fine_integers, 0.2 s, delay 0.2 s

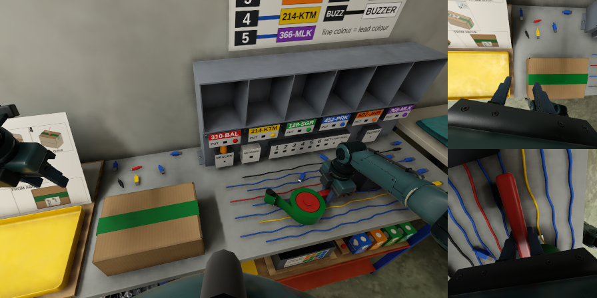R 541 -350 20, 0 1 -100, -98 -20 0, 22. L 404 374 279, 25 -1 -97, -1 -100 1, 46. Base. Head 0 44. Camera 112 0 658, 72 0 -70, 0 -100 0
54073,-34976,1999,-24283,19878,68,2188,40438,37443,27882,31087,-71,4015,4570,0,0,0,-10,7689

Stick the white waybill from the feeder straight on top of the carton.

54074,-34964,1904,-24423,19815,-23,5189,40419,37453,27869,31085,-72,4021,4570,-4,17,0,-3,7687
